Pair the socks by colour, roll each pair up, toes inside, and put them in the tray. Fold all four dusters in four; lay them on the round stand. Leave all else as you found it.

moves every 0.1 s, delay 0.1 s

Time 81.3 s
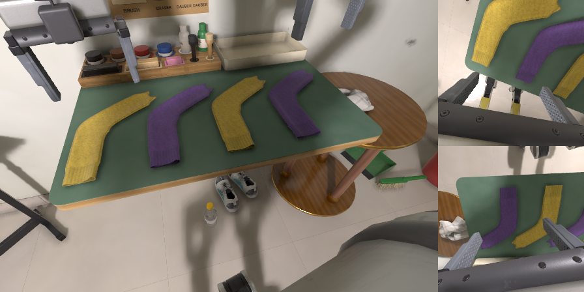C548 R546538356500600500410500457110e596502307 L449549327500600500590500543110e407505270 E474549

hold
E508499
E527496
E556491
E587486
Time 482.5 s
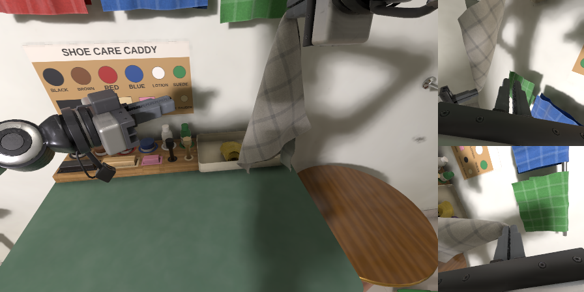C537 R525506344488526596497404526002e602506290 L477542342580500560440494579007e379541261 E490537

hold
hold
hold
hold
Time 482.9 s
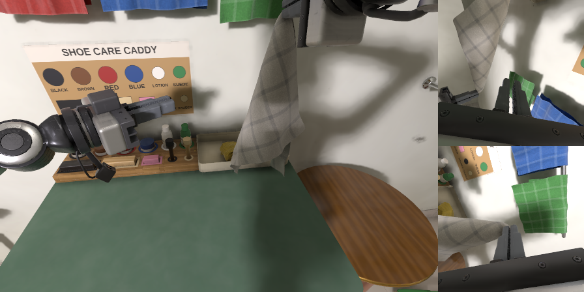C537 R524506344488526596496403526002e601506291 L477542342580500560440494580007e379541261 E490537

hold
hold
hold
hold
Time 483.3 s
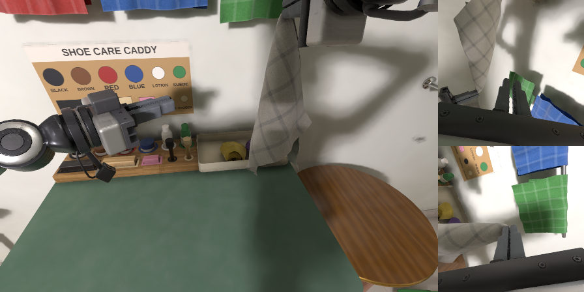C537 R524506344488526596496403526002e601506291 L477542342580500560440494580007e379541261 E490537

hold
hold
hold
hold
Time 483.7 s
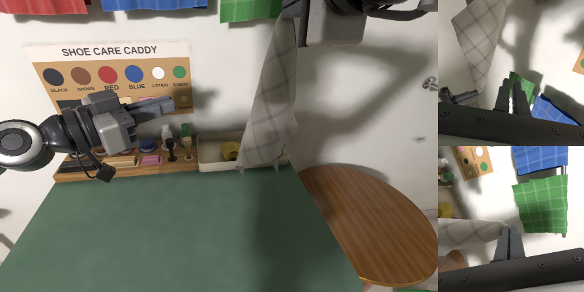C537 R524506344488526596496403526002e601506291 L477542342580500560440494580007e379541261 E490537

hold
hold
hold
hold
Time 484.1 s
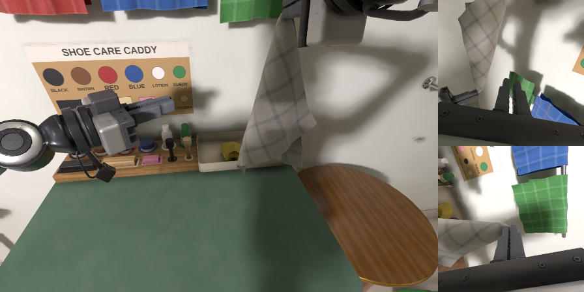C537 R524506344488526596496403526002e601506291 L477542342580500560440494580007e379541261 E490537

hold
hold
hold
hold
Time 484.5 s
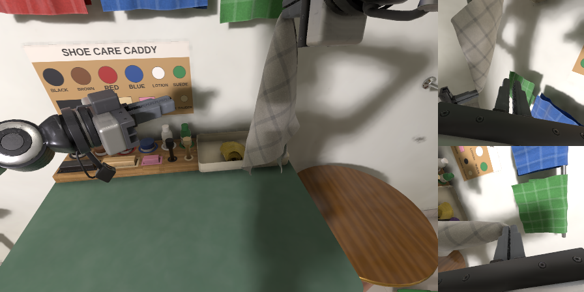C537 R524506344488526596496403526002e601506291 L477542342580500560440494580007e379541261 E490537

hold
hold
hold
hold
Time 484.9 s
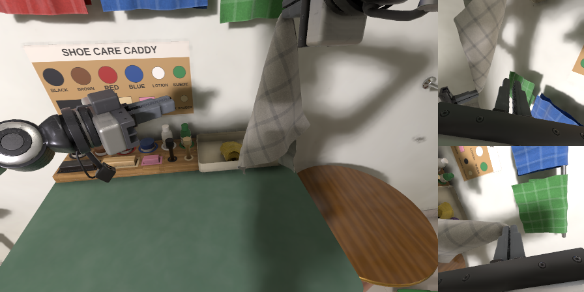C537 R524506344488526596496403526002e601506291 L477542342580500560440494580007e379541261 E490537

hold
hold
hold
hold
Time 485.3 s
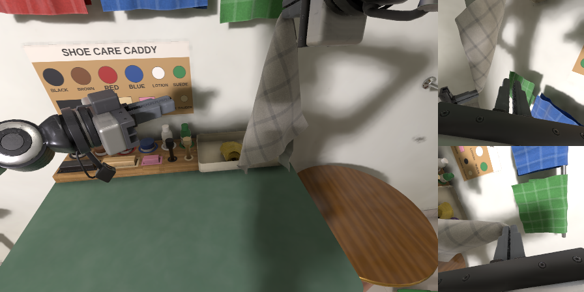C537 R524506344488526596496403526002e601506291 L477542342580500560440494580007e379541261 E490537

hold
hold
hold
hold
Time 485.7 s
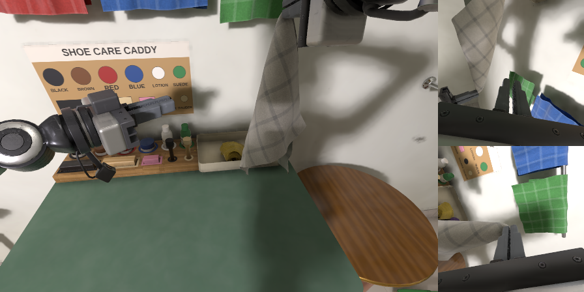C537 R524506344488526596496403526002e601506291 L477542342580500560440494580007e379541261 E490537

hold
hold
hold
hold
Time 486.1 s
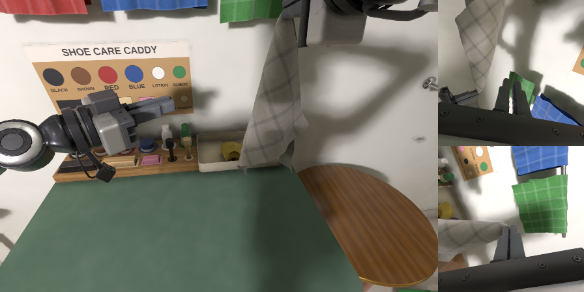C537 R524506344488526596496403526002e601506291 L477542342580500560440494580007e379541261 E490537

hold
hold
hold
hold
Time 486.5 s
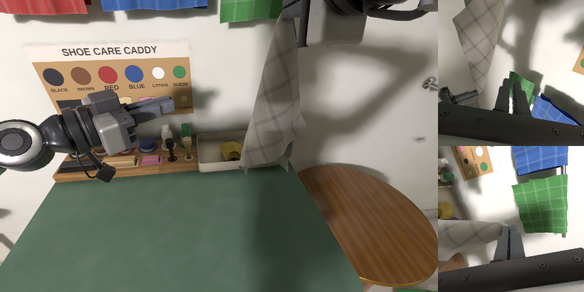C537 R524506344488526596496403526002e601506291 L477542342580500560440494580007e379541261 E490537

hold
hold
hold
hold
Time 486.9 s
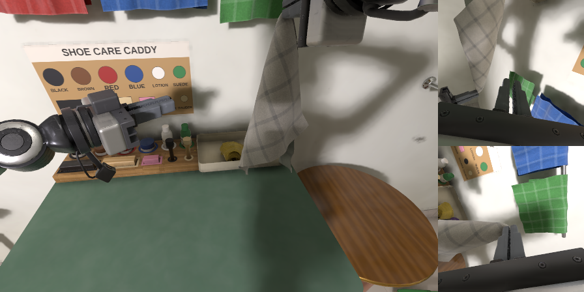C537 R524506344488526596496403526002e601506291 L477542342580500560440494580007e379541261 E490537

hold
hold
R500500501499501503500 L500500500508500506537
R500500502498503507500 L500500500517500513500
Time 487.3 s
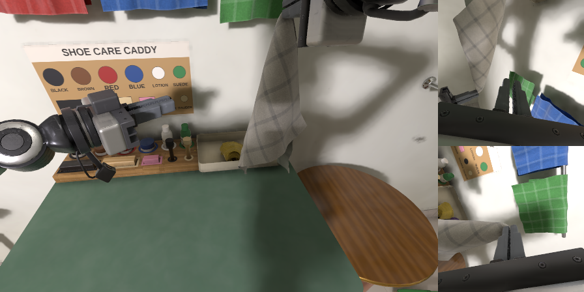C537 R524506344488526596497403526002e601506291 L477542342580500560440492579012e379541261 E490537

R501499503498504511500 L500500500526500520500
R501499503497504514500 L500500500532500525500
R501499504496505516500 L500500500535500527500
R501499504496506517500 L500500500536500528500
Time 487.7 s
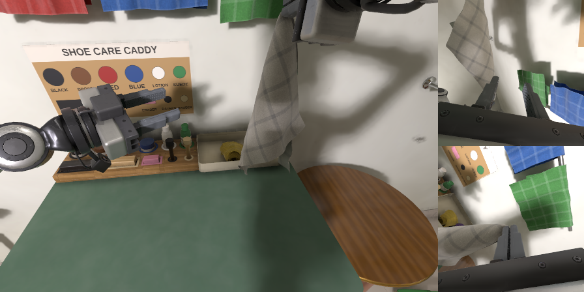C537 R524506345489528595516406530002e601507292 L477542342580500560450443566044e379541261 E490537

R501499504496506517500 L500500500536500528500
R501499504497505517500 L500499500536500528500
R500499504497505517500 L500500500536500528500
R500499504496506517500 L500500500536500528500
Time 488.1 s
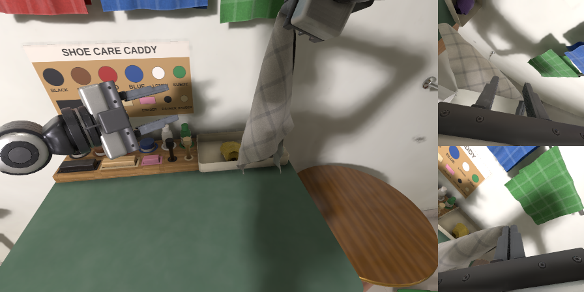C537 R525505347489530595539413532002e600508293 L477542342580500560479406528044e379540261 E490537

R500499504496506517500e498499501 L500500500536500527500
R500499503496506517500 L500500500536500527500
R501499504496506517500 L501500500536500528500
R500499504496506517500 L501500500536500528500
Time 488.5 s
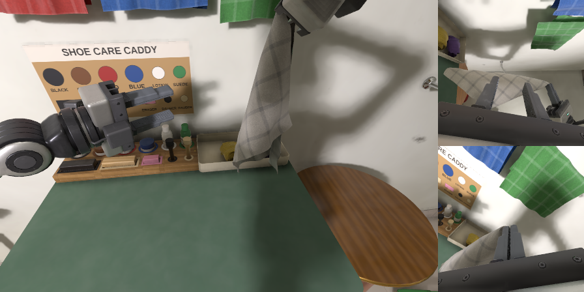C537 R525505348489533594562429532002e599508294 L477542342580499560519405474044e379541261 E490537

R500499504496506516500 L500500499536500528500
R500499504496507516500 L500500499536500528500
R500499504496507517500 L500500500536500528500
R500499504496506517500 L500500500536500527500
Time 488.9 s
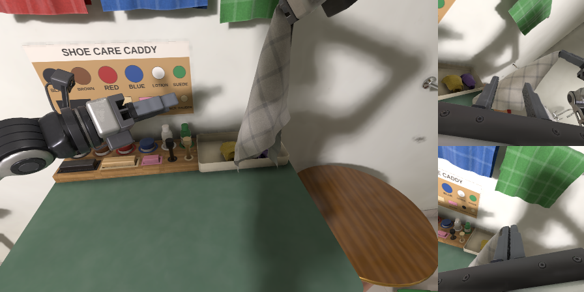C537 R525504350490536593583451528002e598510296 L477542342580500560554456428044e379541261 E490537

R500500504496506517500 L500500500536500527500
R500499503496507516500 L500500500536500528500
R500499504496508516500 L500500500536500528500
R500499504496508516500 L500500500536500528500
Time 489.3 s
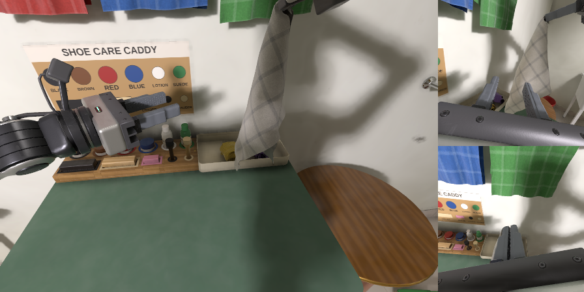C537 R525504352490539591594475521002e597511298 L477542342580500560558524422044e379541261 E490537

R500499504496507516500 L500501500536500527500
R501500504496507516500e498500501 L500500500536500527500
R500500504496508516500e499500501 L500500500536499528500
R500499504497508516500 L500499500536499528500
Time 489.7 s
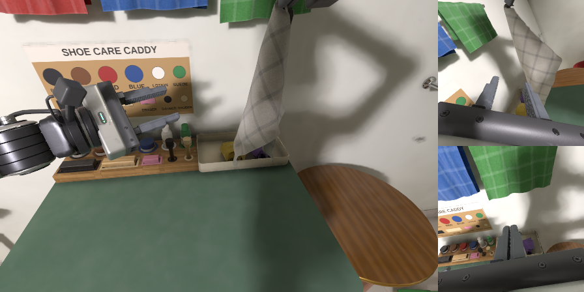C537 R525504354490542590599500511002e596511299 L477542342580500560536580452044e379541261 E490537

R500499503497507516500 L500500500536500527500
R501499504496508516500 L500500500536500527500
R501499504496508516500 L500500500536500528500
R500499504496508516500 L500500500536500528500
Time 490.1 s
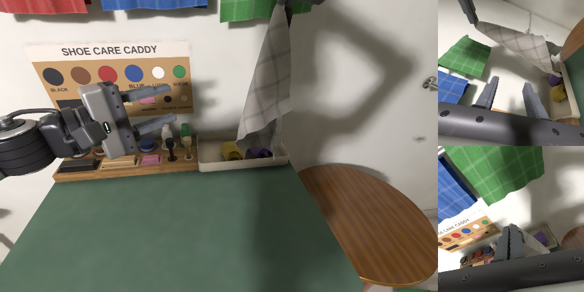C537 R525503355490544589598522500002e595512300 L477542342580500560503600497044e379542261 E490537

R500499504496509516500 L500500500536500528500
R500499504496509516500 L500500500536500527500
R500499504496509516500 L500500500536500527500
R500499504496508515500 L500500500536500528500
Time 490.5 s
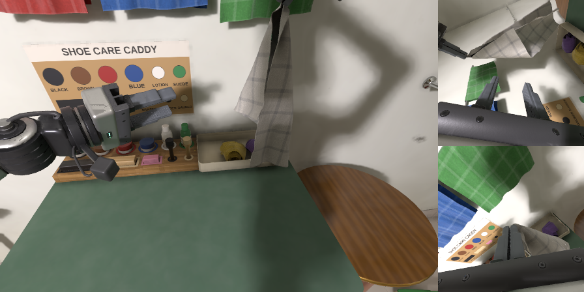C537 R525503357490547588589544486002e593513301 L477541342580500560464579549044e379541261 E490537

R500500503497508515500 L500500500536500528500
R500499503497508514500 L500500500534500526500
R500499503497506511500 L500500500528500521500
R500500502498504508500 L500500500521500516500
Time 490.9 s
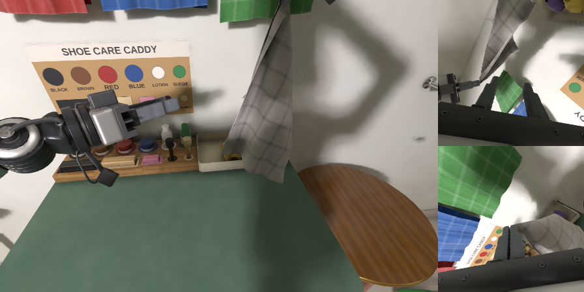C537 R525502358490549586574562473002e591514303 L477542342580500560442523578044e379541261 E490537

L500500500511500508500
R500500500500501501500 L500499500503500502500
L500500500
hold
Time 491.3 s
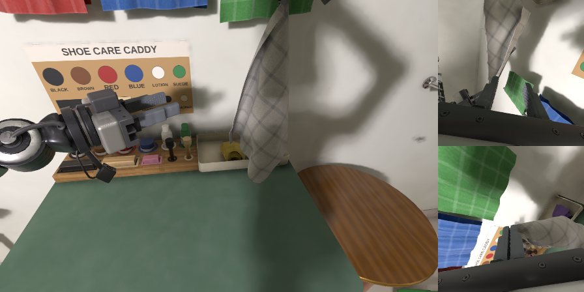C537 R525502359490550586568566469002e591514303 L477541342580500560440499580044e379542261 E490537

hold
hold
hold
hold
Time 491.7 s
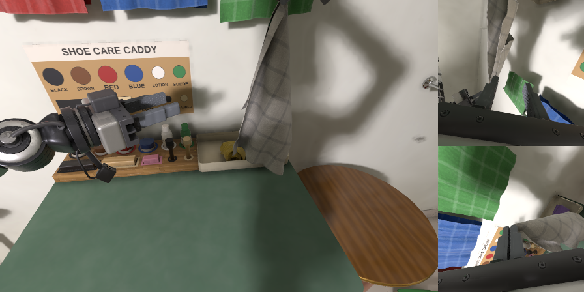C537 R525502359490550586568566469002e591514303 L477542342580500560440499580044e379542261 E490537

hold
hold
hold
hold
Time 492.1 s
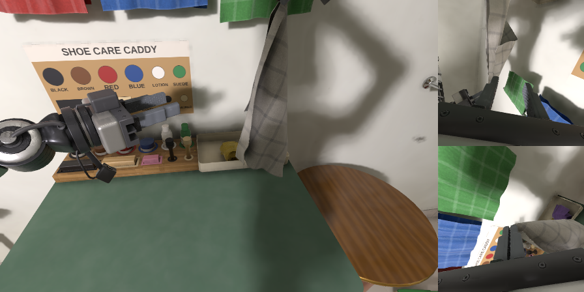C537 R525502359490550586568566470002e591514303 L477542342580500560440499580044e379542261 E490537

hold
hold
hold
hold
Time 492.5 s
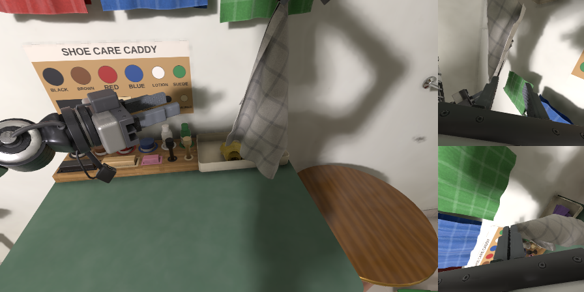C537 R525502359490550586568566470002e591514303 L477542342580500560440499580044e379542261 E490537

hold
hold
hold
hold
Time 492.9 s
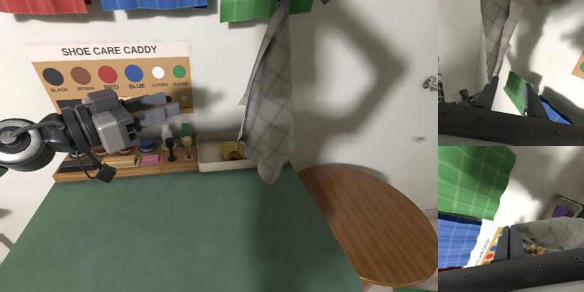C537 R525502359490550586568566470002e591514303 L477542342580500560440499580044e379542261 E490537

hold
hold
hold
hold
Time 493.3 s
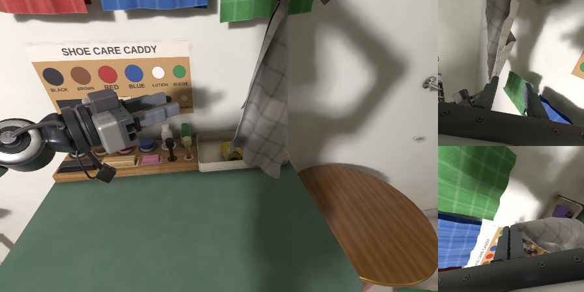C537 R525502359490550586568566470002e591514303 L477542342580500560440499580044e379542261 E490537

hold
hold
hold
hold
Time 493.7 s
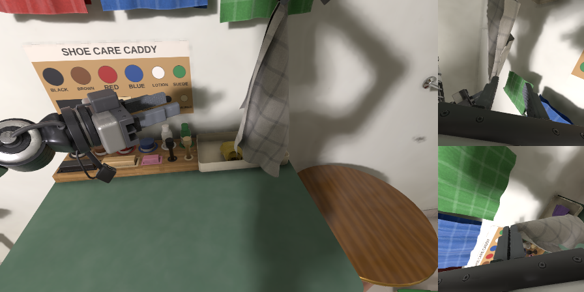C537 R525502359490550586568566469002e591514303 L477542342580500560440499580044e379542261 E490537

hold
hold
hold
hold
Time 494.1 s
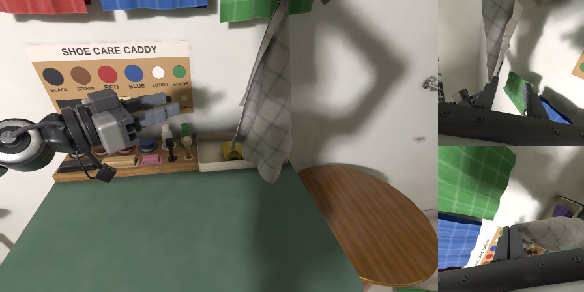C537 R525502359490550586568566469002e591514303 L477542342580500560440499580044e379542261 E490537

hold
hold
hold
hold
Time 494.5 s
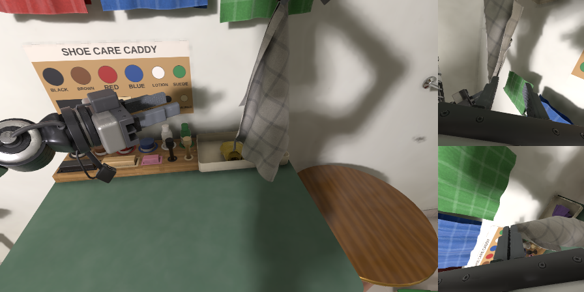C537 R525502359490550586568566470002e591514303 L477542342580500560440499580044e379542261 E490537

hold
hold
hold
hold
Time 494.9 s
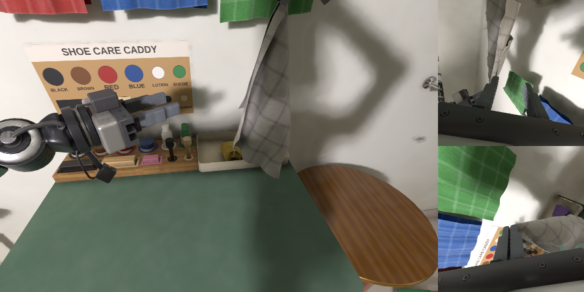C537 R525502359490550586568566470002e591514303 L477542342580500560440499580044e379542261 E490537

hold
hold
hold
hold
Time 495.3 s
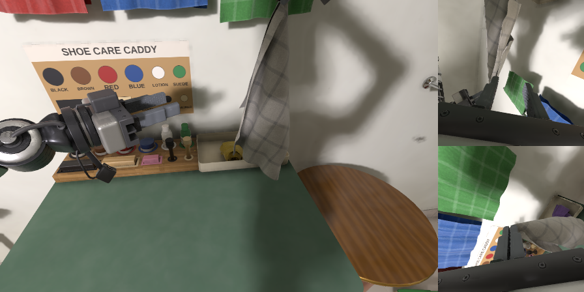C537 R525502359490550586568566470002e591514303 L477542342580500560440499580044e379542261 E490537

hold
hold
hold
hold
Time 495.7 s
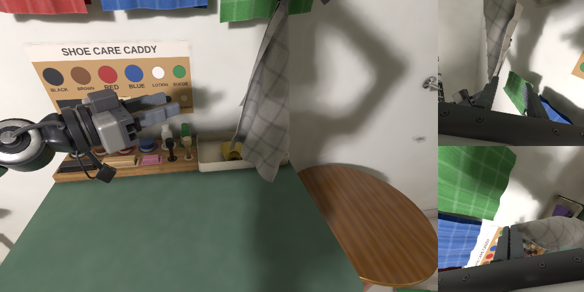C537 R525502359490550586568566470002e591514303 L477542342580500560440499580044e379542261 E490537

hold
hold
hold
hold
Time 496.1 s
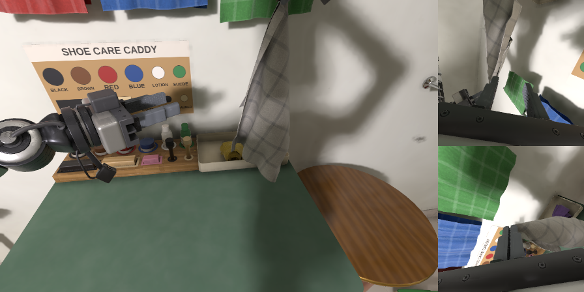C537 R525502359490550586568566470002e591514303 L477542342580500560440499580044e379542261 E490537

hold
hold
hold
hold
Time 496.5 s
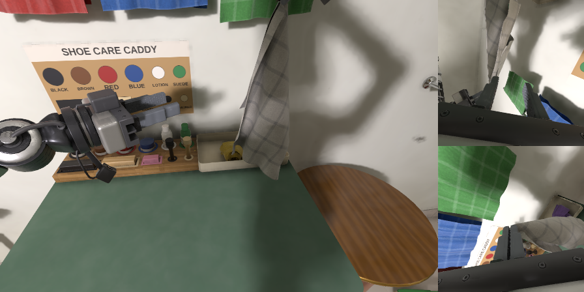C537 R525502359490550586568566470002e591514303 L477542342580500560440499580044e379542261 E490537

hold
hold
hold
hold
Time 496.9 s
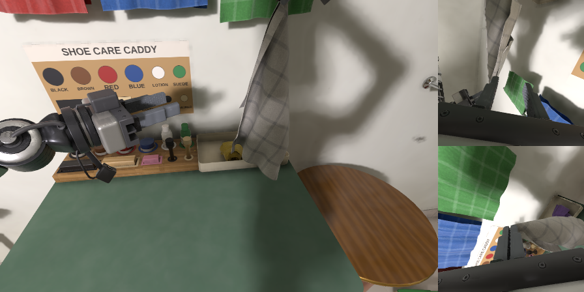C537 R525502359490550586568566470002e591514303 L477542342580500560440499580044e379542261 E490537

hold
hold
hold
hold
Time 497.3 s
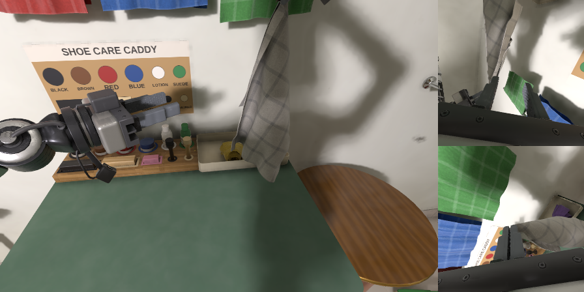C537 R525502359490550586568566470002e591514303 L477542342580500560440499580044e379542261 E490537

hold
hold
hold
hold
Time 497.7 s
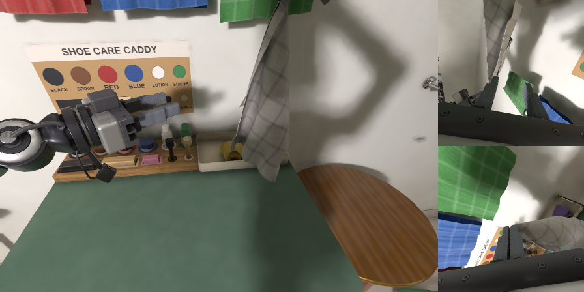C537 R525502359490550586568566470002e591514303 L477542342580500560440499580044e379542261 E490537

hold
hold
hold
hold
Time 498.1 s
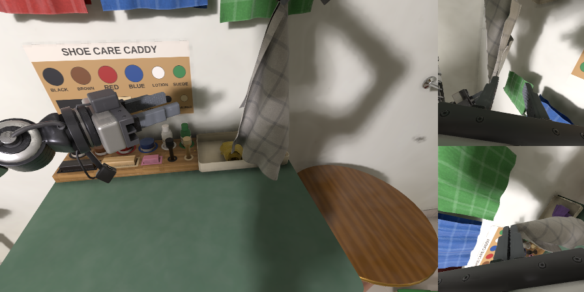C537 R525502359490550586568566470002e591514303 L477542342580500560440499580044e379542261 E490537

hold
L500500500500500500484
L504502502500499500500
L508504504
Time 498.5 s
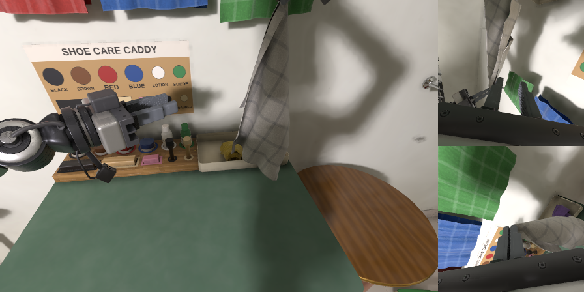C537 R525502359490550586568566470002e591514303 L477542342580500560440499580028e379542261 E490537

L513505506500499500500
L517507507500498500500
L519508508
L520509509499498500500e515494520
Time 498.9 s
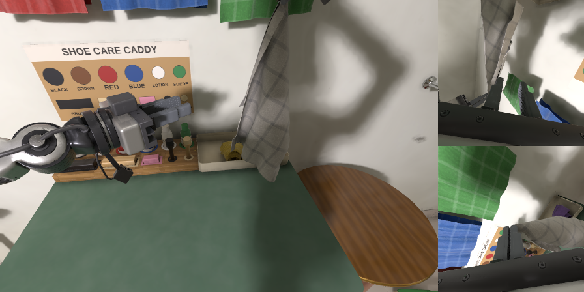C537 R525502359490550586568566469002e591514303 L483544345578499562438499578028e382538267 E490537

L520509509499498500500
L520509509500498500500
L520509509500498500500
L521509509500498500500
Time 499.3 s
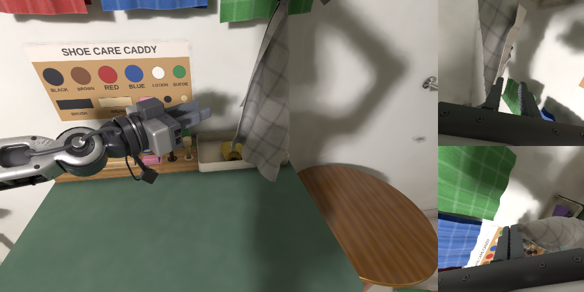C537 R525503359490550586568566469002e591514303 L492548348577500564436500577028e388537275 E490537

L520508508500498500500
L518507508499498500500
L514506506
L510504504500499500500
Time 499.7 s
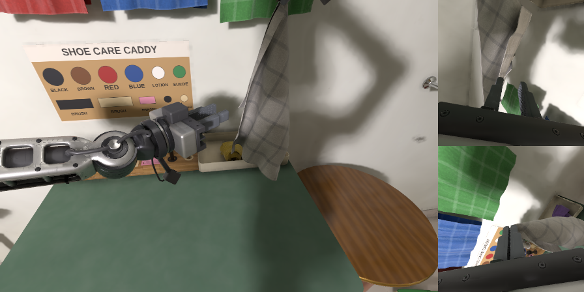C537 R525503359490550586568566469002e591514303 L501552352575500566434501575028e396536282 E490537

L505503502
hold
hold
hold
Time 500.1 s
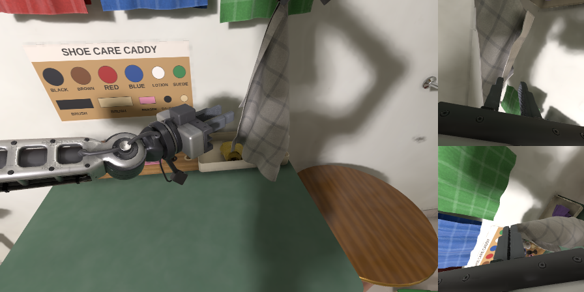C537 R525503359490550586568566470002e591514303 L503553353575500567433500575028e399537284 E490537

hold
hold
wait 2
L500499501501500501494
hold
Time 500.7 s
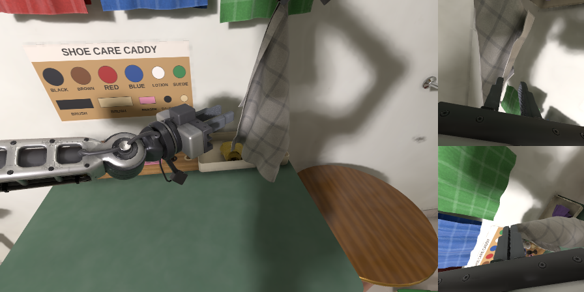C537 R525503359490550586568566469002e591514303 L503553353575500567433500575028e399537284 E490537

L501500502502500502500
L502500503503500503500
L503499504504500504500
L503500504504500504500
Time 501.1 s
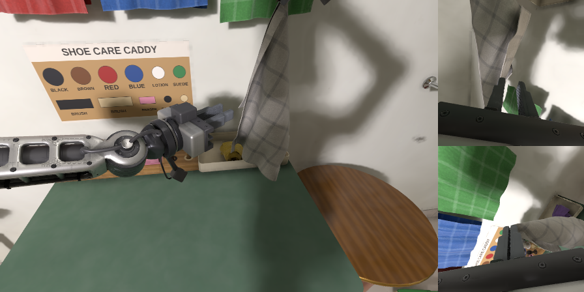C537 R525503359490550586568566469002e591514303 L503552354575500567433495575022e400536285 E490537

L504500504504500503500
L504499505504500503500
L504499506504500503500
L505500506504500504500
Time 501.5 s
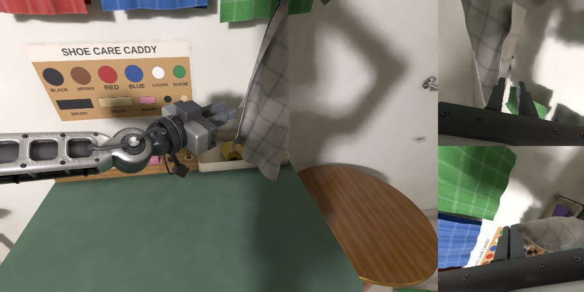C537 R525503359490550586568566469002e591514303 L505552356575500567434486574022e402535286 E490537

L506500505504500504500
L506500506503500503500
L507500508
L508500508
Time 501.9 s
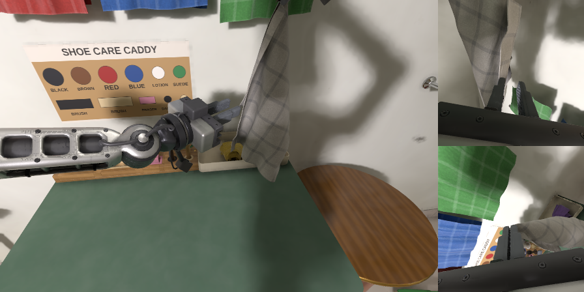C537 R525503359490550586568566470002e591514303 L507552359575500567435480573022e405534288 E490537

L509500509
L510500509
L509500508
L508500507
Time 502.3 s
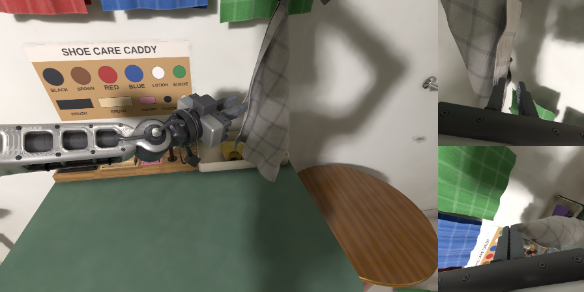C537 R525503359490550586568566469002e591514303 L511552362575500566435480573022e409535290 E490537

L506500506
L505500504
hold
hold
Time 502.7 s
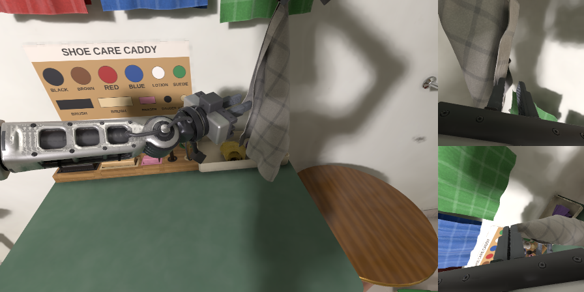C537 R525503359490550586568566470002e591514303 L514552365575500566435480573022e413536292 E490537

L500501500
hold
hold
hold
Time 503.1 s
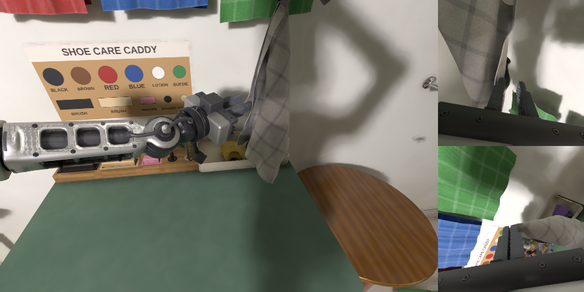C537 R525503359490550586568566470002e591514303 L514552365575500567435480573022e413536292 E490537

hold
hold
hold
hold
